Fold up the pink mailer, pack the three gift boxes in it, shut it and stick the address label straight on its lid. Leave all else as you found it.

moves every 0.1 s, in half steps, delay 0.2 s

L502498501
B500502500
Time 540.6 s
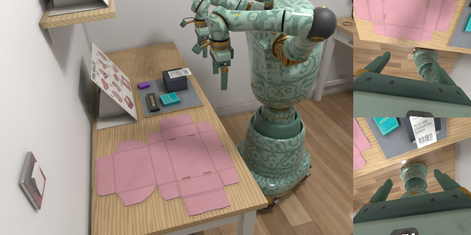C537 R518652576500600499488501599110e519598650 L527637478500600499488501599110e595582454

R502498501 B499507501
R503498499 L501500498 B497514502
B496520504
B495526505
B494532505
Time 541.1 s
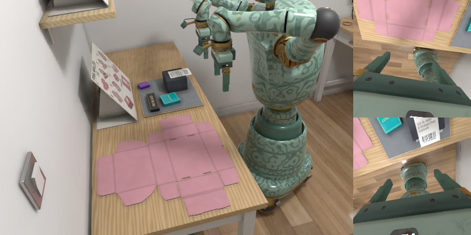C537 R519652572500600499487501599110e520598646 L529637474500600499487501599110e597582451

B493538506
B492543507
B491546508
B491549509
B491551509
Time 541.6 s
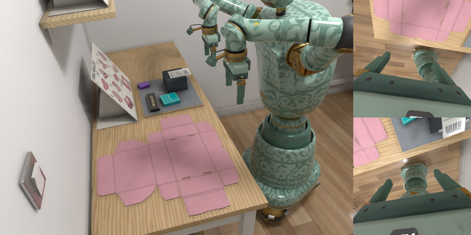C537 R526652550500600499485501599110e524598626 L538637452500600499485501599110e605582433

B490552508
B490552509
B490551509
B491549508
B492546508
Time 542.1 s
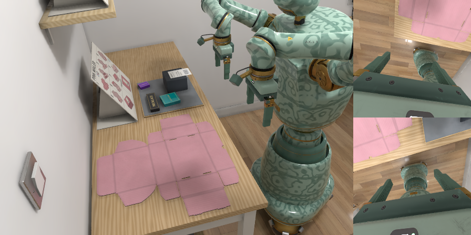C537 R536652520500600499482501598110e531598596 L551637422500600499482501598110e619582406

B492543507
B493538506
B494533506
B495527505
B496521503
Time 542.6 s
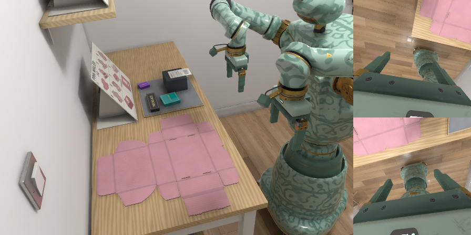C537 R545652495500600499479501598110e538598570 L563637398500600499479501598110e632582382

B497514502
B499507501
hold
hold
hold
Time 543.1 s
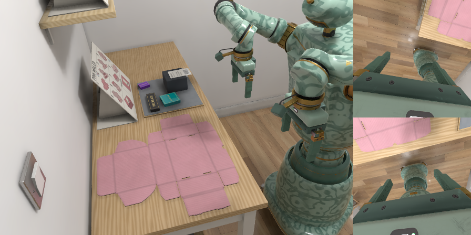C537 R548652486500600499478501598110e542598559 L567637389500600499478501598110e637582372

hold
E497499
E479496
E451491
E426487
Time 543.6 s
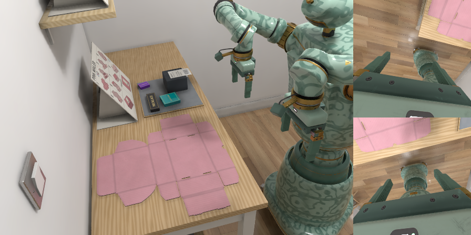C537 R548652486500600499478501598110e542598559 L567637389500600499478501598110e637582372

E419485
E433488
hold
hold
hold
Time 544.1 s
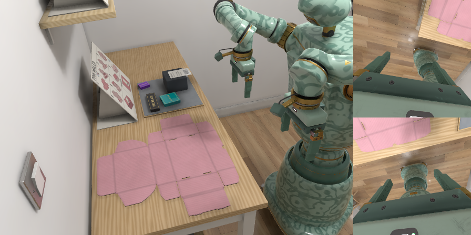C537 R548652486500600499478501598110e542598559 L567637389500600499478501598110e637582372

hold
hold
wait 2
R514514503493526478460 L494526466517490527460
R526528505486550455460 L487548433534480550460
R522522501490538465460 L491540449528486537460e559616447
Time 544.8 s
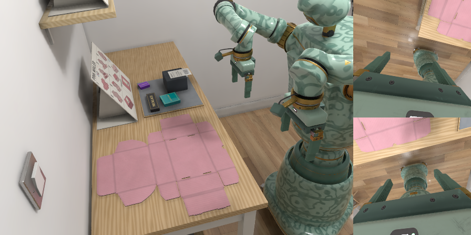C537 R548652486502600498481502598110e542598559 L567638389498600500477499597110e637582372

R508508500497514488460 L495516486509496514460e524524493
R502500506498504496460 L496500504500500504460e510482509
R506502502497510490470 L488510503505500510468e508516494
R510506497495522480500 L474528501515500523500
R510508495495528476500 L468536500518502531500
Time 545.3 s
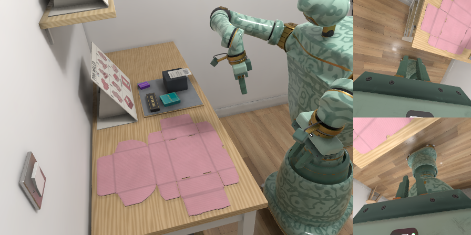C537 R552656487522597489506510599004e538608565 L564645381474595516473477593007e649601362

R510508499493530476500 L466534506518504531500
R512506499492538470500 L449532509516502533500
R510506493490552455500 L419536512514500537500e458636500
R505504488491562445500 L397532517508500536500e433622513
R497500488493568444500 L386514532496504532500e401604521
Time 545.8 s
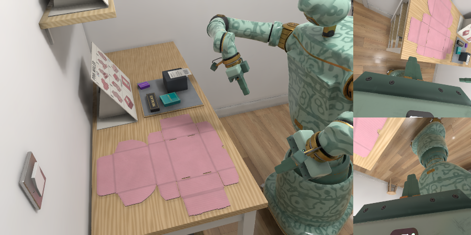C537 R554658486541587473539510591000e538619572 L552655382449580531484455588000e648634356

R487496489495568444500 L386506536491504522500e384576528
R476496491497568444500 L390518528492500508500e384552534
R466496492497568442500 L393536519492498498500e388534540
R458498496497568442500 L397550513493494490500e393522547
R450504501499568442500 L401558515489492483500e395512553
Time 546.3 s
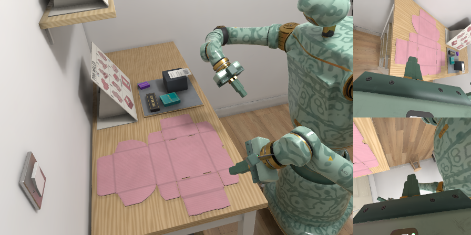C537 R550658482551558437584478549000e541636585 L522661390436570532496456590000e621658362

R444508507501566442500 L403560521485492481500e392508567
R437514513501566440500 L402558529477492481500e390496577
R433518519501566440500 L402550537467490478500
R421516518501566440500 L410538535459490480500
R404506505499568444500e511492517 L424528530457490486500
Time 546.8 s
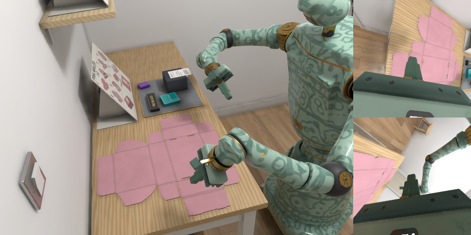C537 R535661484528535410572431496000e551646598 L494676397448584517485472595000e591661379

R388496492495572446500e496478502 L449534519466492492500
R380490488493574448500 L478552505482496497500
R388492492493568450500 L496562496
R408498499494558456500 L504560492
R424504504494550462500 L504552496
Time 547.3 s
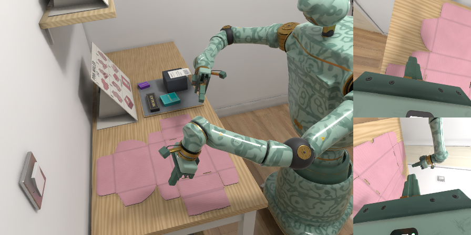C537 R506662485482527405514405470000e552643600 L479687404456589491479500598000e573654398

R425508512492548462500e476372453 L502538498
R417516524490556453500e479372435 L502518498
R414524536493566446500e484384425 L502506498
R422534544493570444500
R434534545491566447500e492434427
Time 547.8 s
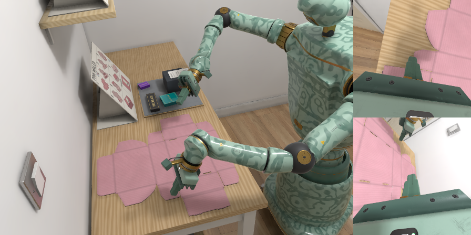C537 R484664488450533420461409487000e545616590 L479697403456589490478500598000e575659399

R444532541490562451500e494448430
R448526535490558455500e493468442
R442508529488560461500e493478444
R437494523486560465500e493484444
R437488519484562467500e491490439
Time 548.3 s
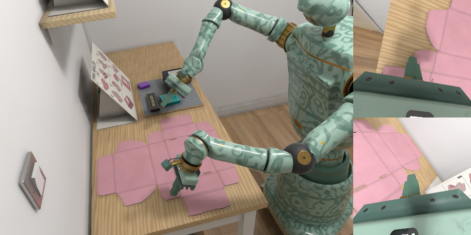C537 R466673500432554451428438531000e543601573 L479697403456589490478500598000e575659399

R449492517480562465500e491498445
R461498516478564463500e486522465
R477506513476564457500e481542479
R497522510476564451500e479558485
R514532505478558451500e479564483
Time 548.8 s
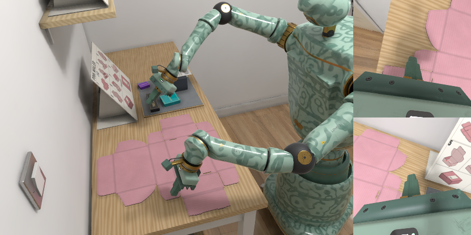C537 R453672506433572480446472579000e540602561 L479697403456589490478500598000e575659399

R520546501482546459500e483560481
R514558501489526475500
R506570500
R502574500500502500500
R502568500
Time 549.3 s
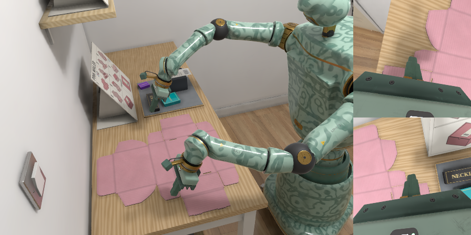C537 R456685506456589490478500597000e535617556 L479697403456589490478500598000e575659399

R502540500
hold
hold
hold
hold
hold
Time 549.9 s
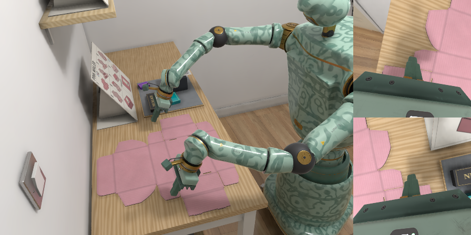C537 R456697506456589490478500598000e534625555 L479697403456589490478500598000e575659399

L502498500
R502496500 L502496500
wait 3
R502506498 L502506496
R504520494 L505522488
R508528490 L505534480
R508532490 L505534478
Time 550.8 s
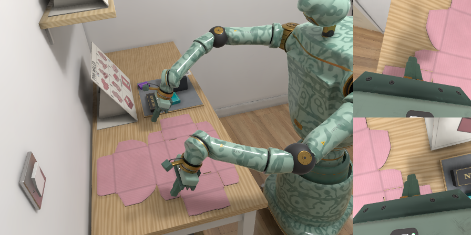C537 R456698506456589490478500598000e534625555 L479698402456589490478500598000e575659399

R506524494 L503526484
R502512498 L500514492
R500506500 L500504500
R500504500 L500502500
R498502500
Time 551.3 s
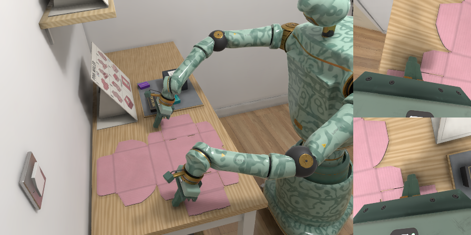C537 R457704504456589490478500598000e534629553 L480705398456589490478500598000e576662398

R498502498 L500504500
R498504498
hold
hold
hold
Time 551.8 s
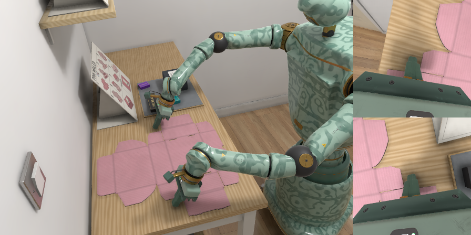C537 R457705504456589490478500598000e534630552 L480705398456589490478500598000e576662398

R500502500
R498504500
hold
R498506500
L498506500
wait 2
R520506505 L524504505500498500500
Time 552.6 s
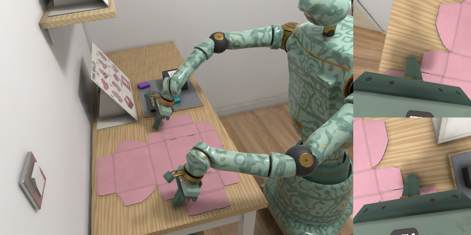C537 R457705504455589490478500598000e534631552 L480705398455589490478500598000e576662398

R540506510500500498500 L547504512500498498500
R557506515502498494500e504486546 L561504517500500494500
R563504517502498492500 L561504519500500494500
R559504519501500490500 L555504519502500492500
R555504517500500492500 L553504517503500490500
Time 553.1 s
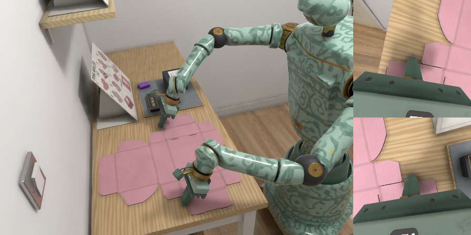C537 R464705506457590491478500597000e534627558 L489705401457590490478500597000e582666393

R555504517502500492500 L555504517503500490500
R557504519503500490500 L553504519503500490500
R557504519503500490500 L555504519503500488500
R555504519503500490500e508500534 L557504519503500488500
R555504517503500490500e508504534 L555504517503500490500
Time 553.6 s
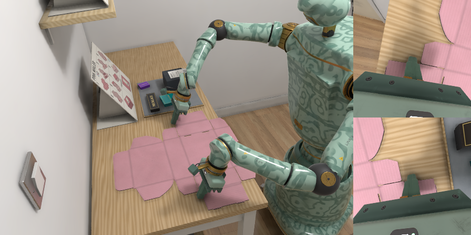C537 R478706511463593492478500598000e536623567 L502705405463592491477500597000e589671388

R555504517503500490500 L555504517503500490500
R555504517503500490500 L553504517503500488500
R557504519503500490500 L553504519503500488500
R555504519503500490500 L555504519503500490500
R551504517503500488500 L551504517503500490500
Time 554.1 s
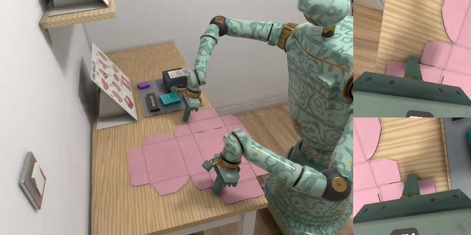C537 R492706515470595493478500598000e538621576 L516706410470595493477500597000e595672383

R533502512 L533504512
R514502505
hold
L504502500
hold
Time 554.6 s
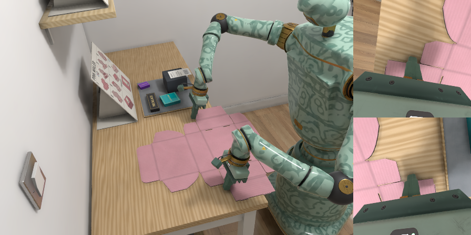C537 R500706518475597494478500598000e540620580 L524706412474596494477500597000e599672380

hold
R504480494500500498510 L486482495502500498500
R515462483502500496519 L472462491506502498517
R542466462502500494500 L472458497520504501500
R575486444503500490516 L484470503534504502519
R589494434503500488500 L490476507546504500500
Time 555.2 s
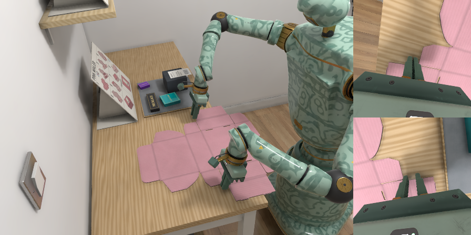C537 R502702516476597495478500598019e540617579 L522702412475597496478498597017e596669380

R593496435503500488516e489476437 L491478510552506501520
R591498437503500488500e491476431 L491480512552508501500
R591498437503500486516 L493478512552506501519
R593498435503498486500 L493478512554506501500
R593496435503498486516 L493478510554506501517
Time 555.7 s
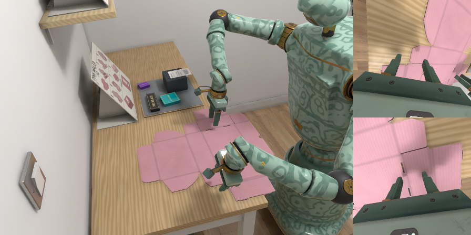C537 R524700499485599497478499598051e538611565 L518696414477590537483459589056e598669379

R593496437503500486500 L494478508552506501500e495516516
R591498439503500488507 L496482506552506503510e493518520
R582512454501500490500 L498488504552504507500e499520520
R570526470500500492500 L500494498552502509508e501522520
R543536488 L500500496550500511500
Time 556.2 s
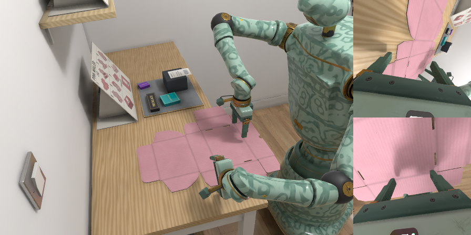C537 R549699482497600500478499597090e538608543 L516690416480560578487420559102e598673382

R520538499 L500504494548500510500
R508536500 L502504496530500508500
R500530500 L500500502
R500518502 L497498522
L492500540
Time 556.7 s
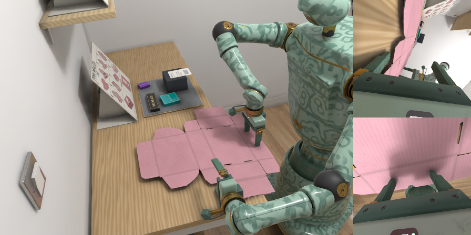C537 R560709477500600501478499597090e538614534 L516690415478521595495402520110e597678387

L490500548
R500496500 L490498544
R498480498 L495498528
R490466497500500500503
R472464495
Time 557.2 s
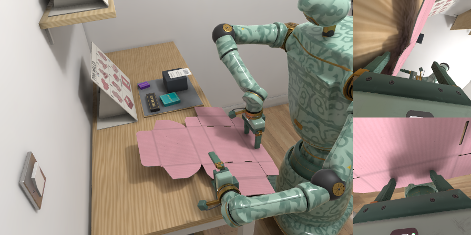C537 R559711478500600501478499597090e538615534 L514690425478521595496402520110e596680390

R450468489500500500508
R431474482
R415482480498500502505
R413496480
R421510482500500500500
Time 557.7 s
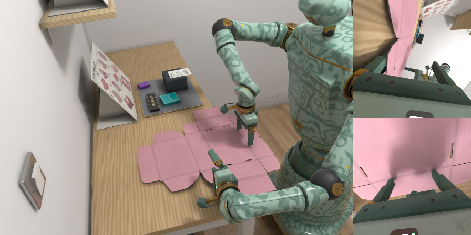C537 R549702475501600501478499597098e538612537 L514690426478521595496402520110e597681391

R447522487
R476526495 L502496502498500498500
R494520498 L499484510488500497500
R500510500 L497470518478500495500
R500510500 L495468528472500493500
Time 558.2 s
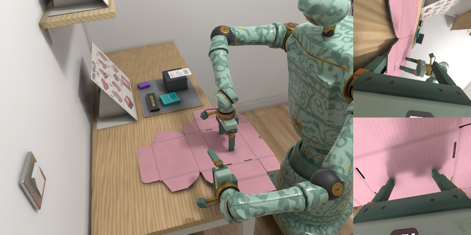C537 R532705471501600501478500597099e536619537 L514690426478522595495402521110e597681391

R500512500 L490476536468500492491
R500516500 L490484542466500492500
R500518500 L490492544466500492491
L488502545466500490500
L488510547468500490489
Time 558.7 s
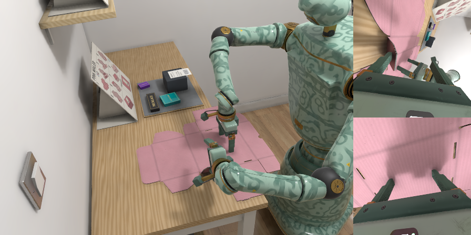C537 R532706471500600502478499598100e536619536 L512684434480547586489412546101e593675388

L488518545468500492500e467486524
L488526541470500492488
L490532538478500495500
L492538532488502497491
L493546526494500498500
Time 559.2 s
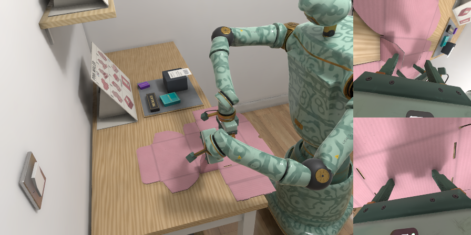C537 R532706471500600502478498598100e536619536 L509687446484573567483431571069e585670393

L493546518
L497530510500500500500
hold
hold
L498500500
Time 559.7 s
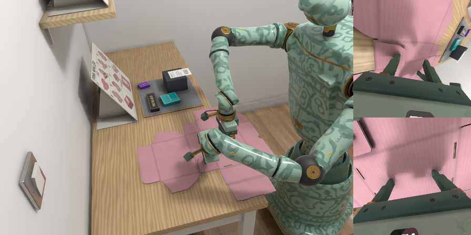C537 R532706471500600502478498598100e536619536 L508697452485577562482436575060e583673398

hold
L500498494500500500486
L512486461504500500500
R500520500 L524474425510500503476
L533470412512498501500
